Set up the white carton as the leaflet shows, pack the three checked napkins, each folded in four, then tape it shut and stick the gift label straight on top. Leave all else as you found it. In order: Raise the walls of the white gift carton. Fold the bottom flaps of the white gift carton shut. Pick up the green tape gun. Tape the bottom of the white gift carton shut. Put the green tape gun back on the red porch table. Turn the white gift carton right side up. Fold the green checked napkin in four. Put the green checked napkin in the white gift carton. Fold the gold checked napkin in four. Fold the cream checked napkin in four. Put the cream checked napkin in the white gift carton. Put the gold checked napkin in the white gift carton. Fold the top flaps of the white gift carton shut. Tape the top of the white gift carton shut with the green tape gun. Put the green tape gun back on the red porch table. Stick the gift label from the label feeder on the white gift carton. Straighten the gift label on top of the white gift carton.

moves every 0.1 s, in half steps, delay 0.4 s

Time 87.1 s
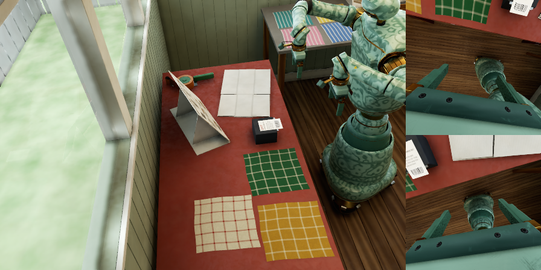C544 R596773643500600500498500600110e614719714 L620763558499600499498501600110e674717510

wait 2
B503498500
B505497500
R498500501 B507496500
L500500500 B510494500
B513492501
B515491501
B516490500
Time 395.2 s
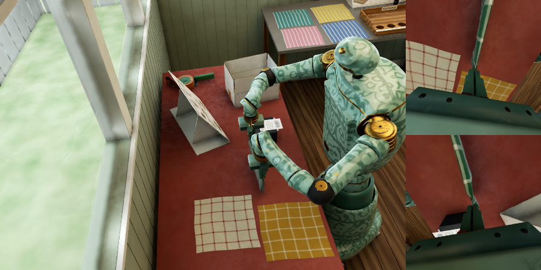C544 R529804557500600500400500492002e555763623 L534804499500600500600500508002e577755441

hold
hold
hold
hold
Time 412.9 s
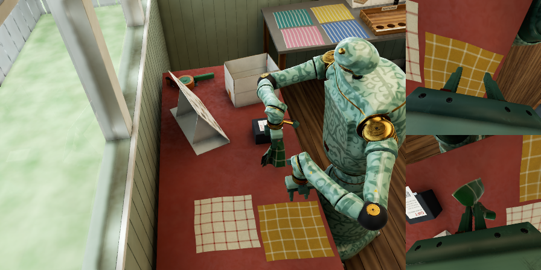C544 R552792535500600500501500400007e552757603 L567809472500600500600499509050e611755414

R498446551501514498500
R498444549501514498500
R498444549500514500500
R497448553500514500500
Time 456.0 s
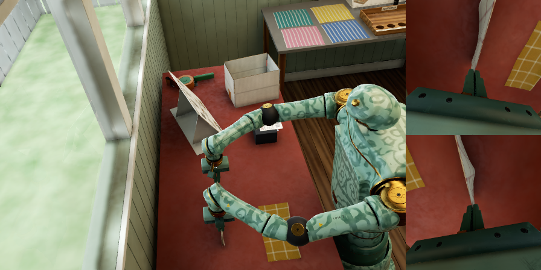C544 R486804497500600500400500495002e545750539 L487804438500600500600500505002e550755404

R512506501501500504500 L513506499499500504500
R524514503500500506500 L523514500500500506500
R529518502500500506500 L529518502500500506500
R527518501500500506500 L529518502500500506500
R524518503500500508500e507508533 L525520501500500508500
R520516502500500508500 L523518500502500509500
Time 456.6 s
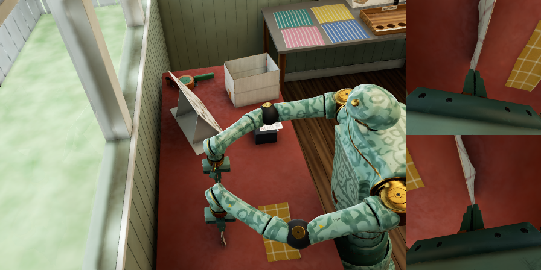C544 R488806497498600500400498495002e546751541 L489805438498600499600502505002e551756402

R520518502500500508500 L523518500502500509500
R521520500499500510500 L521518500499500510500
R520520502499500510500 L521518500499500510500
R522518502499500510500 L523518500500500508500
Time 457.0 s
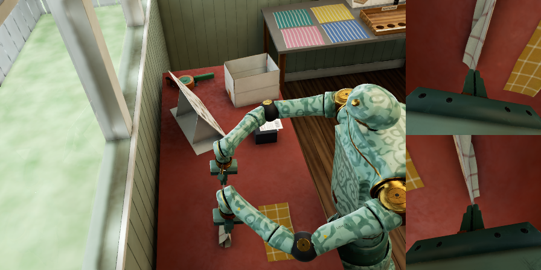C544 R493810497492600500400492495002e547754549 L494810439492600499600508505002e554761394

R522518502501500511500 L521518500499500510500
R520518502501500511500 L521518500499500510500
R518520501500500508500 L521518500499500510500
R518520501500500508500 L519520499499500510500
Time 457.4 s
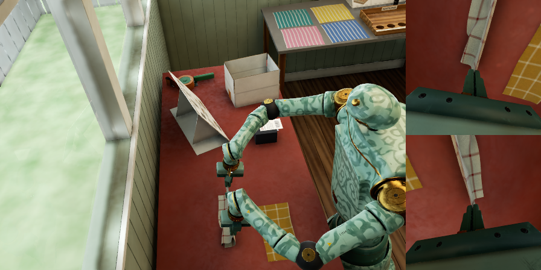C544 R498814497484599499401484495002e550757555 L499814439484599500599516505002e557766388

R518520501501500511500 L518520501499500510500
R520520502501500511500 L518520501499500510500
R520520502499500510500 L519522499499500510500
R518520501499500510500 L519520499499500510500
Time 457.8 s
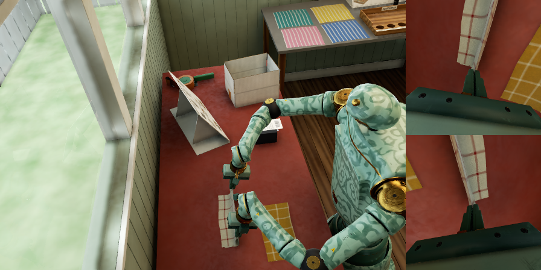C544 R502818497477597499403477495002e552760560 L503818439476597499597524505002e561770383

R518522501501500511500 L521520500499500510500
R518520501501500511500 L520520502502500509500
R520518502500500508500 L521518500500500508500
R522516502500500508500 L521516500500500508500
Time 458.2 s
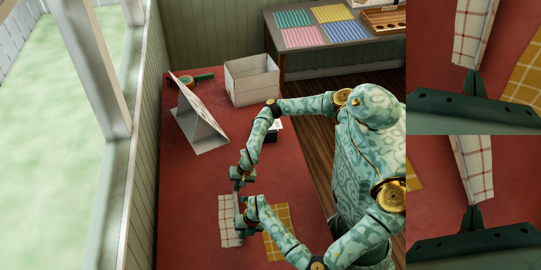C544 R506823497469595499405469495002e554763563 L507823439469595499595531505002e564774380

R522518502500500508500 L523516500500500508500
R522516502500500506500 L523516500500500508500
R524516503500500506500 L525516499498500506500
R522514502502500509500 L523514500498500506500
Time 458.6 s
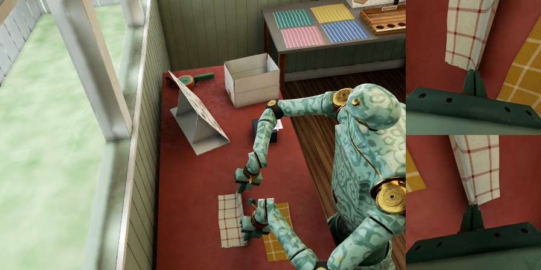C544 R510827497462593499408462495002e557767565 L511827439462593499593538505002e568777377

R512508501 L513508499
L504502499499500502500
R500500500
hold
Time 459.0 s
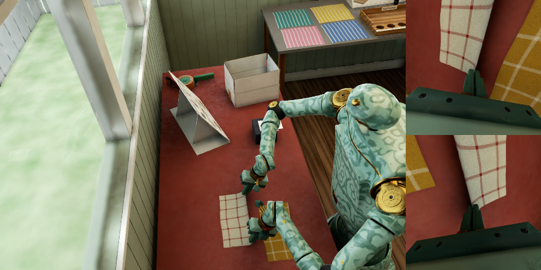C544 R515831498457590498410457495002e559770567 L516831439457590499590543504002e572781375

R502498501500500500510 L501498498500498500510
R506496500500500492500 L507496498500498492500
R513492499500500485512 L513492499500500485519
R515490500499500483500 L513490499501500484500
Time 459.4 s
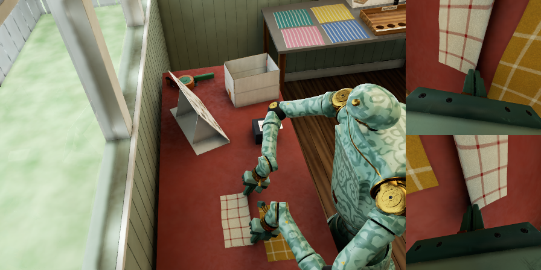C544 R516832498456590499410456495002e560771567 L517832439456590499590544504002e573782374

R515490500499500481503 L514490502501500482503
R513484499500500477500 L512484501500500477500
R509478498501500473503 L508476500501500473503
R509472498501500473500 L508472500501500473500
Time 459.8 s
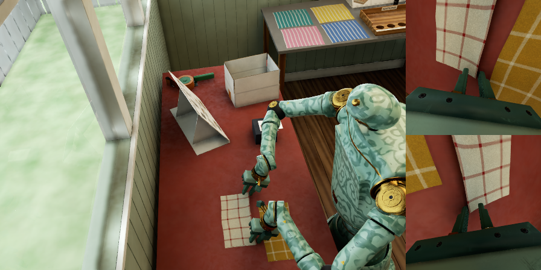C544 R518831498462593499407462495024e559770567 L519831439463593499593537505024e572781375

R508474500501500475500 L508474500501500475500
R504484501501500484500 L506484502501500484500
R502494501 L502494501
hold
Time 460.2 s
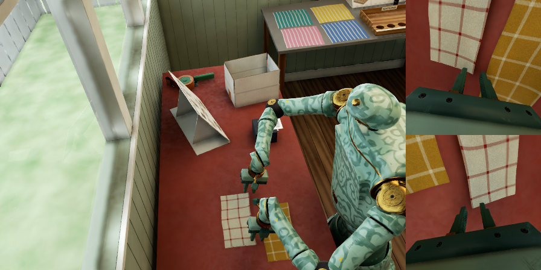C544 R520827498480598499402480495030e557766566 L521827439480598500598520505030e569777376

hold
R498492491501486498503 L508492502501486498503
R494486484501472496506 L511488505501474496506
R491484481501470496500 L513486506502470494500
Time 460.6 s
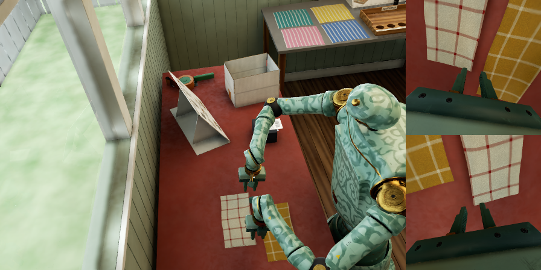C544 R521824498489599499401489495030e555763565 L522824439489599500599511505030e566773377

R490484483502470494500 L513484506502470494508
R492484483502468494500 L513484506500470494500
R493484481501468496505 L513484506500468494503
R493484481501470496500 L513486506502468494500
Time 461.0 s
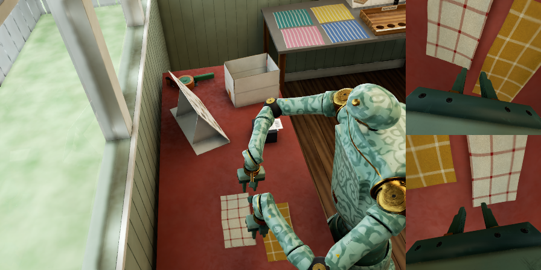C544 R520823496491600499402491481036e554762563 L523823439491600499598509518032e565772377

R492484483504470495503 L513486504502470494503
R493484481502470494500 L515484504502470494500
R492486483501470496500 L513484506502470494500
R491494481501468498500 L516494509501468496500
